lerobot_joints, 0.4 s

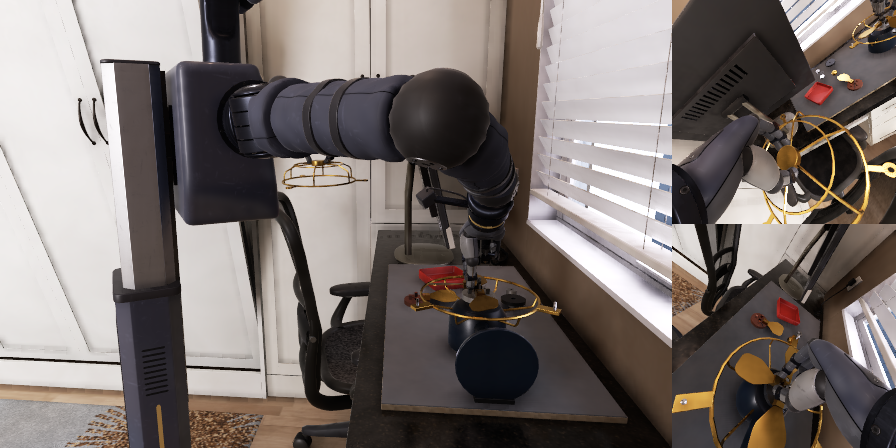R joints 100 81 -119 120 97 -37 -26, 451 -280 148, 0 0 -100, 56 83 0, 3, tips 15 33 124, 16 57 125, 7 45 63, -10 43 56, -22 42 51. L joints 89 99 -70 135 97 -65 9, 404 321 325, 0 0 -100, -87 49 1, 33, tips 15 -24 124, 23 -71 126, 7 -72 125, -10 -43 56, -22 -42 51. Torso joints 713. Base. Camera -117 -932 454, 41 89 -23, 91 -42 -2
{"right_j1.pos": 99.9, "right_j2.pos": 81.2, "right_j3.pos": -119.2, "right_j4.pos": 120.1, "right_j5.pos": 96.6, "right_j6.pos": -36.6, "right_j7.pos": -26.0, "right_grip.pos": 3, "right_thumb_x.pos": 15.1, "right_thumb_y.pos": 33.5, "right_thumb_z.pos": 123.7, "right_index_x.pos": 15.9, "right_index_y.pos": 57.1, "right_index_z.pos": 125.3, "right_middle_x.pos": 6.8, "right_middle_y.pos": 45.1, "right_middle_z.pos": 62.6, "right_ring_x.pos": -10.1, "right_ring_y.pos": 42.7, "right_ring_z.pos": 55.9, "right_little_x.pos": -21.9, "right_little_y.pos": 41.9, "right_little_z.pos": 50.6, "left_j1.pos": 89.0, "left_j2.pos": 98.7, "left_j3.pos": -70.4, "left_j4.pos": 134.8, "left_j5.pos": 97.3, "left_j6.pos": -65.5, "left_j7.pos": 8.5, "left_grip.pos": 34, "left_thumb_x.pos": 15.2, "left_thumb_y.pos": -23.5, "left_thumb_z.pos": 124.3, "left_index_x.pos": 22.7, "left_index_y.pos": -71.3, "left_index_z.pos": 125.6, "left_middle_x.pos": 6.7, "left_middle_y.pos": -71.8, "left_middle_z.pos": 125.3, "left_ring_x.pos": -9.9, "left_ring_y.pos": -43.2, "left_ring_z.pos": 55.9, "left_little_x.pos": -21.8, "left_little_y.pos": -41.7, "left_little_z.pos": 51.1, "t1.pos": 712.5, "forward.pos": 0.0, "left.pos": 0.0, "turn_left.pos": 0.0}

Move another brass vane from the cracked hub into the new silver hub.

{"right_j1.pos": 99.7, "right_j2.pos": 81.2, "right_j3.pos": -119.3, "right_j4.pos": 120.3, "right_j5.pos": 96.1, "right_j6.pos": -36.3, "right_j7.pos": -25.7, "right_grip.pos": 0, "right_thumb_x.pos": 16.0, "right_thumb_y.pos": 46.6, "right_thumb_z.pos": 119.2, "right_index_x.pos": 17.7, "right_index_y.pos": 44.0, "right_index_z.pos": 120.2, "right_middle_x.pos": 6.8, "right_middle_y.pos": 45.1, "right_middle_z.pos": 62.5, "right_ring_x.pos": -10.2, "right_ring_y.pos": 43.0, "right_ring_z.pos": 55.9, "right_little_x.pos": -21.1, "right_little_y.pos": 41.1, "right_little_z.pos": 51.2, "left_j1.pos": 89.1, "left_j2.pos": 98.7, "left_j3.pos": -70.4, "left_j4.pos": 134.8, "left_j5.pos": 97.3, "left_j6.pos": -65.6, "left_j7.pos": 8.6, "left_grip.pos": 19, "left_thumb_x.pos": 17.7, "left_thumb_y.pos": -42.6, "left_thumb_z.pos": 119.3, "left_index_x.pos": 23.7, "left_index_y.pos": -61.7, "left_index_z.pos": 123.5, "left_middle_x.pos": 4.7, "left_middle_y.pos": -61.7, "left_middle_z.pos": 121.2, "left_ring_x.pos": -10.0, "left_ring_y.pos": -43.4, "left_ring_z.pos": 55.7, "left_little_x.pos": -21.4, "left_little_y.pos": -41.7, "left_little_z.pos": 51.1, "t1.pos": 712.6, "forward.pos": 0.0, "left.pos": 0.0, "turn_left.pos": 0.0}
